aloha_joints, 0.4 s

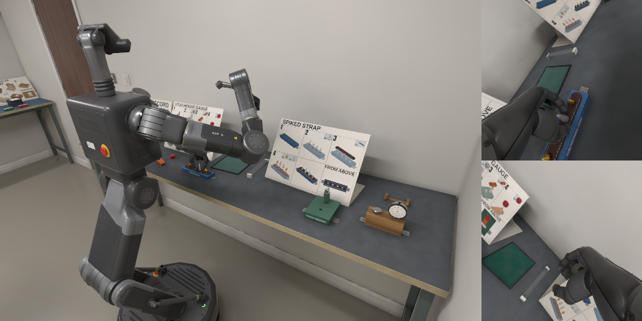R joints 56 47 -28 113 59 -97 26, 478 -252 302, 0 1 -100, 97 25 0, 24, tips 15 27 124, 24 66 125, 7 66 125, -10 40 66, -21 39 59. L joints 83 21 -120 117 27 -55 87, 353 -19 42, 0 0 -100, -80 60 0, 22, tips 15 -28 124, 23 -65 125, 6 -65 125, -10 -40 62, -22 -40 56. Torso joints 389. Base. Camera -498 -951 699, 70 55 -45, 58 -81 -7
[1.454, 0.367, -2.094, 2.040, 0.464, -0.966, 1.514, 0.23, 0.015, -0.028, 0.124, 0.023, -0.065, 0.125, 0.006, -0.065, 0.125, -0.010, -0.040, 0.062, -0.022, -0.040, 0.056, 0.980, 0.825, -0.493, 1.965, 1.037, -1.699, 0.454, 0.25, 0.015, 0.027, 0.124, 0.024, 0.066, 0.125, 0.007, 0.066, 0.125, -0.010, 0.040, 0.066, -0.021, 0.039, 0.059, 0.389, 0.000, 0.000, 0.000]

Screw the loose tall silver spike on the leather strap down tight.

[1.263, 0.187, -1.910, 1.958, 0.552, -1.642, 2.069, 0.23, 0.015, -0.028, 0.125, 0.023, -0.065, 0.126, 0.006, -0.065, 0.125, -0.010, -0.040, 0.066, -0.022, -0.040, 0.058, 0.979, 0.825, -0.494, 1.964, 1.036, -1.698, 0.454, 0.25, 0.015, 0.027, 0.124, 0.024, 0.066, 0.125, 0.007, 0.066, 0.125, -0.010, 0.040, 0.066, -0.022, 0.039, 0.059, 0.389, 0.000, 0.000, 0.000]
